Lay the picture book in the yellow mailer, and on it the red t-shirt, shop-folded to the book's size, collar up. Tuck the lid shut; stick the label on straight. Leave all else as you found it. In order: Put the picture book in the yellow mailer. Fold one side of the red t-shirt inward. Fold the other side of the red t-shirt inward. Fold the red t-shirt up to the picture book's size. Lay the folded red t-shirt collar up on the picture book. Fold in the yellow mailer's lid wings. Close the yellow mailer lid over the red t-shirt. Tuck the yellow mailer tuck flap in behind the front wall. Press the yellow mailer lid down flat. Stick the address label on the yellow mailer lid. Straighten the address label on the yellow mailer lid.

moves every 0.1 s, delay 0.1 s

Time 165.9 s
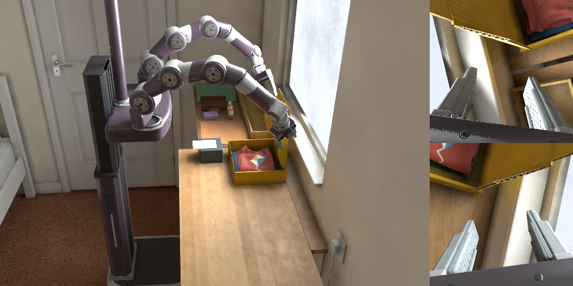C531 R577734648529583547576450542064e501650631 L567734751536583457419550531061e491648758

R506499504505514506500 L507499495494486506500
R506499508505514506500 L507499491494486505500
R506500513505514506500 L507499488495486505500
R504499516504512505500 L505500485495488505500
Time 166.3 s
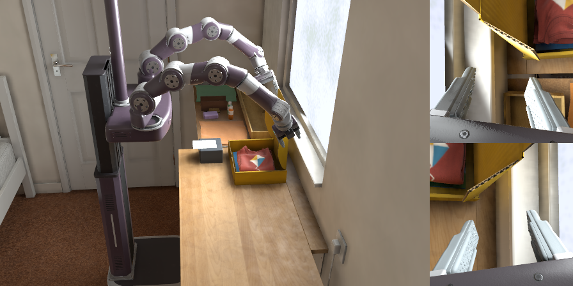C531 R580734650531583546587456521064e502651632 L571734749537583458411544508064e493650757

R501499517503509504500 L503500483496491503500
R498499517 L500499483
R496499517 L499498483
R496499516 L499498483500500500500
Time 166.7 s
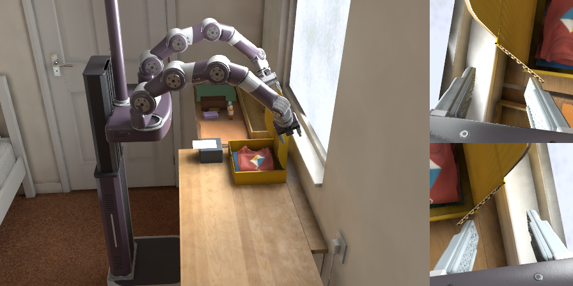C531 R581734658532583546592461507064e503651636 L573734742538583459408539493064e493649753

R497499516 L499499484
R498499514 L499499486
R497499512 L499499488
R497499510 L498499489
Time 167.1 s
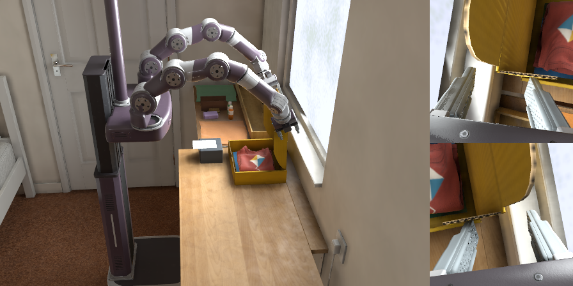C531 R581734664532583546592461507064e502650640 L573734735538583459408539493064e494648749

R497499507 L498499492
R498499505 L499499494
R499499503 L499500496
L498500497
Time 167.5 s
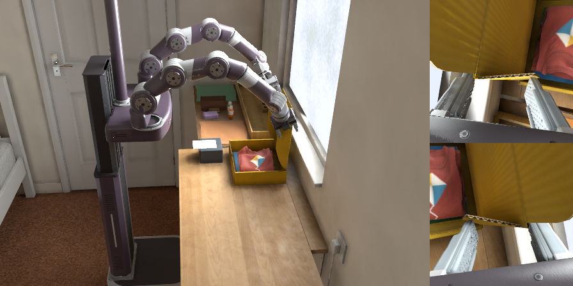C531 R580734668532583546592461507064e502650642 L573734732538583459408539493064e494648747

hold
hold
hold
R498499501
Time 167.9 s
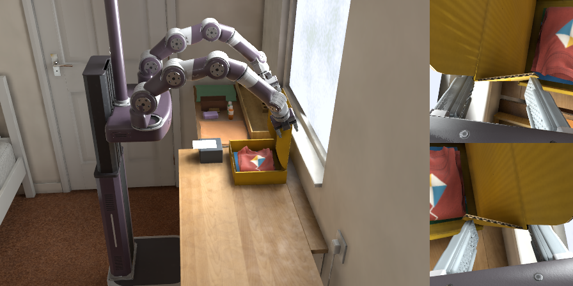C531 R580734668532583546592461507064e502650642 L573734732538583459408539493064e494648747

R497499501 L497500498499500500497
R495500500 L495501498
R493501500501500500497 L493502498
R491502500501500501500 L491503498500501501500
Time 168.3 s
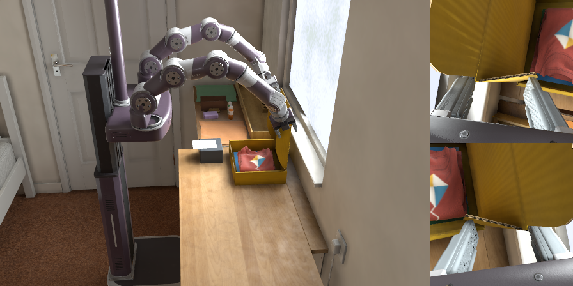C531 R579735668532583546592461507064e502649642 L572734732539582459408539493062e493647747

R490502499501500501494 L489503498499501501496
R488503499501500501500 L487505498499501501500
R486504500501500501492 L485507498499501501497
R485506499501500499500 L485509499499501500500
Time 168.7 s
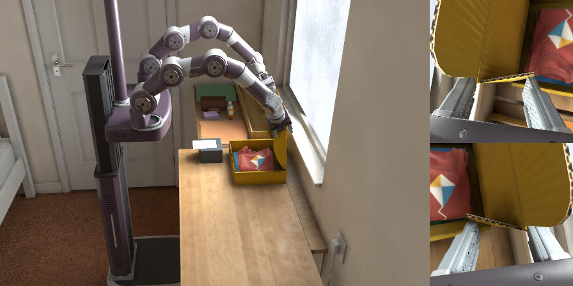C531 R574736668531583547592462506056e500647641 L568735731538582457408539493056e492646747

R485508499502500498497 L486511499499501499500
R485509499501499497500 L486513499500500498500
R486508500501499496500 L486514499500500498496
R486508500501500496500 L486516499500500499500
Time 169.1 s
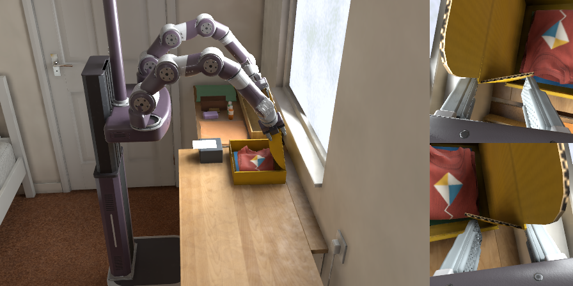C531 R568738667534580549590458506054e498646641 L562736730543579456411545494052e489643748

R486508500501500496496 L485518499500500499497
R487509500501499497500 L486519499500500499500
R488509500501499497500 L488520499500500499500
R489510501501499496500 L489521499500500499500
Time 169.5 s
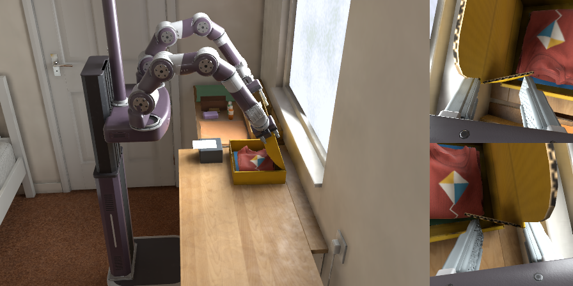C531 R562741667539577551587452506050e494646640 L555738730548575454414551494050e485643748

R489511501501499496497 L490521499500500499497
R489510501501499496500 L491521499500500499500
R491509500501500495500e496504498 L491519499500500499500
R490509500501500495500 L489516498500500498500e502507501
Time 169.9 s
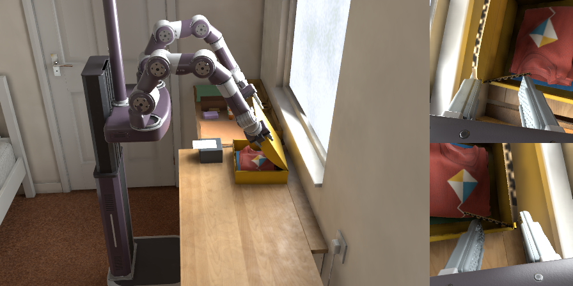C531 R557745667544573553584445506048e491647639 L550744730552572453417556494048e483645749

R489509500501500495500e499503499 L488515498500500497497e501508501
R489508500501499495500 L488513498501500496500
R489509500501499495497 L488512499501500495500
R489509500501500495500 L489511499500500495500
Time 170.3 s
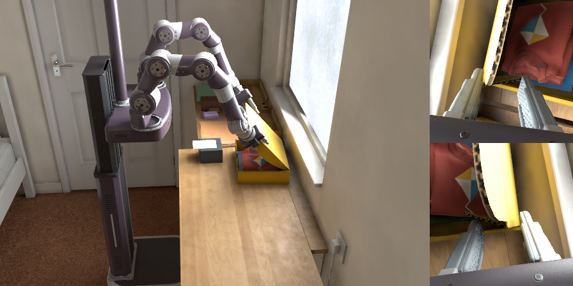C531 R552750666549569554579439506047e490649638 L546749729556569454421561495046e482648749

R489509500501500495500 L489512499500500495500
R489510500501500495500 L489513500501500494500
R491511500501500495500 L490513500501500494500
R492511500501500494500 L492512500500500494500
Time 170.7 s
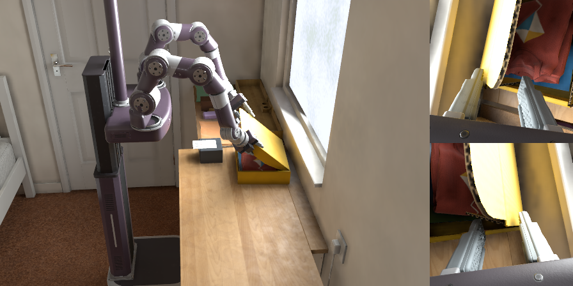C531 R548754666554564554574433505045e488654637 L542754729562564454426567495045e480653750

R491511501500500494500 L492512499500500494500
R492511501500500494500 L492512499500500494500
R493511501501500494500 L492512500500500494500
R494509500501500495500 L494511500501500495500
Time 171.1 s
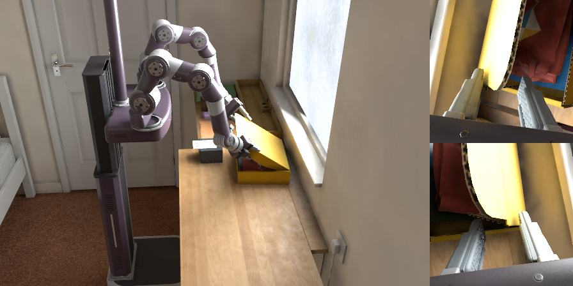C531 R545760666560559554567426505045e487660637 L538759729567558454433574495045e479659750

R494508500501500496500 L495510500501500495500
R495506501501500496500 L496508499500500496500
R496505501500500497500 L497506500500500497500
R498503501500500498500 L498504500
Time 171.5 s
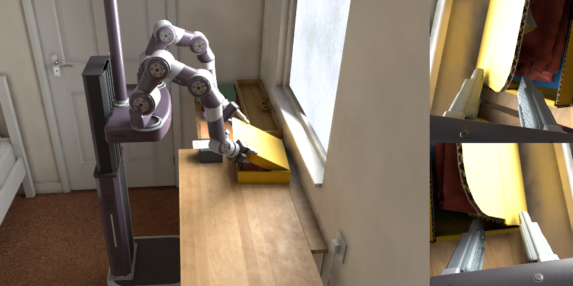C531 R543763666564554555562422504045e487665636 L536763728570554454437578496045e479665751

R499501501 L499503500500500499500
R499500501
hold
hold
L499499500
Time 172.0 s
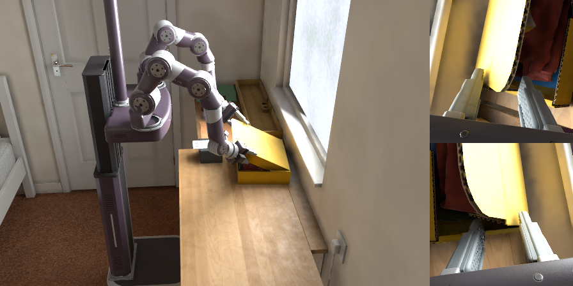C531 R543764666564554555562421505045e487667636 L536764729571554455438579496045e479666751

hold
hold
hold
L501501500500500499526
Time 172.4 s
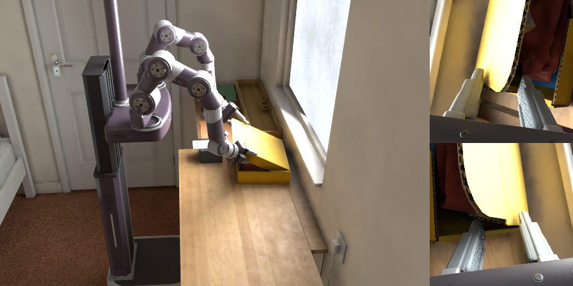C531 R543764666564554555562421505045e487667636 L536764728571554455438578496045e479666751

R500498501
R501497501 L501500500500500499500e496504498
R500497500 L500499501501500498500
R500496500 L499499501501500498500
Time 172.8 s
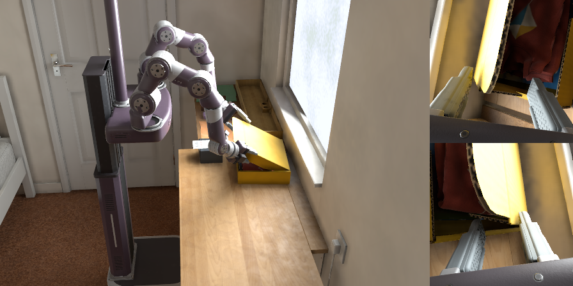C531 R543764666564554555562421505045e487666636 L537764728572553455439579496071e478667751

R500496501 L500499500501500498500
R500497501 L501500500
R500497501 L501500501500500499500
R500497501 L502500501500500499500
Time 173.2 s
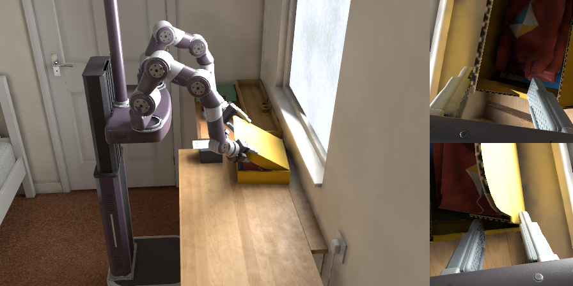C531 R544762666564553555562421505045e486665636 L537764728573552455441581497071e478668750

R500498501 L503500501501500498500
R500498500 L504501501
R500498500 L505502502500500499500
R500498501 L506502502500500499500
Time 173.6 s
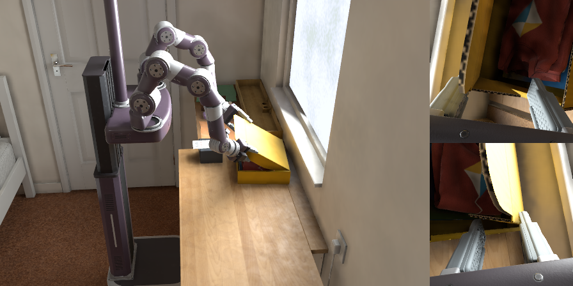C531 R544761666564554555562421505045e486665636 L539765729574551456443582498071e478669751

R500498501 L506501502
L505502502501500499500
L505502502
L503501501
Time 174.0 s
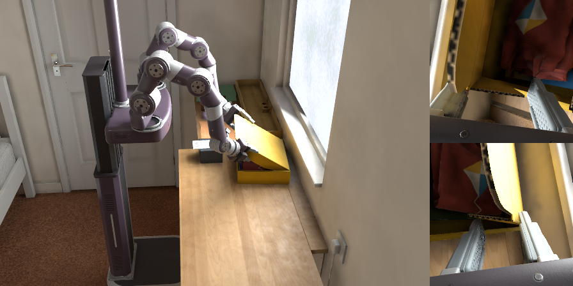C531 R544761666564554555562421505045e486664636 L542766730575550456444583499071e480671751

L501500501
hold
hold
L499499500500500500497
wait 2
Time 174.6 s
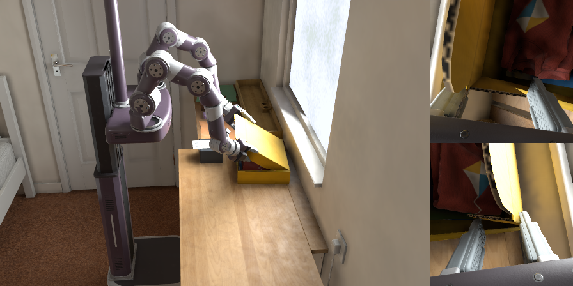C531 R544761666564553555562421505045e486664636 L543766730575550456444583499071e480672751

hold
L499499500500500499497
hold
L499500500500500500497
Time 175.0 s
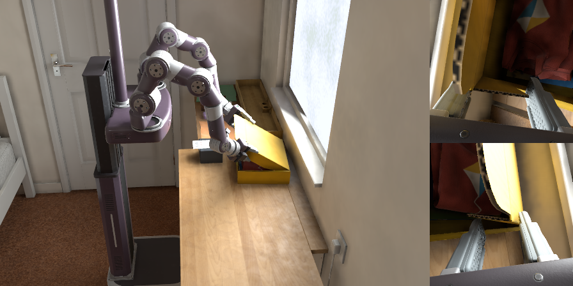C531 R544761666564554555562421505045e486664636 L543766730575549456445583499065e480672751

hold
L499499500500500500497
hold
L499499500500500500497
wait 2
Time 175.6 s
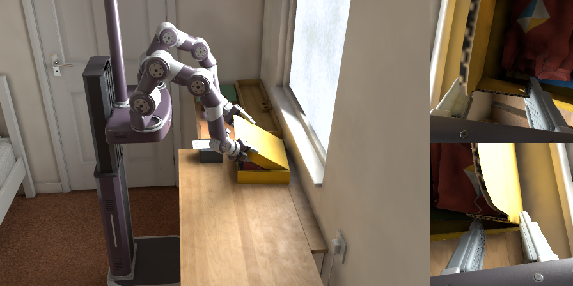C531 R544761666564554555562421505045e486664636 L543766730575550456444583499062e480672751

R499499498
R498499495501500500503
R497498491
R496496488
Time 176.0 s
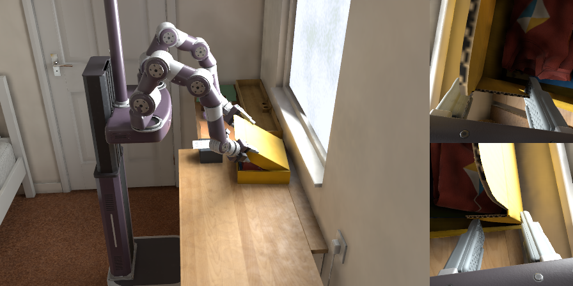C531 R544761664564553555562421504048e486664635 L543766730575550456444583499062e480672751

R495494487500500501500
R495490488500501502505
R495482490500501505500
R495475493501500507500
